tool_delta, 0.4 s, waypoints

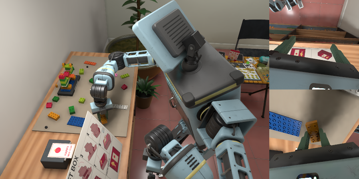R -168 906 735, 0 100 -1, 93 0 36, 30. L 83 759 364, 0 100 0, -24 0 -97, 110. Base. Camera 963, 1 68 73, 100 -1 0

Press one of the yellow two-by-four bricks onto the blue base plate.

R509459497500501532490
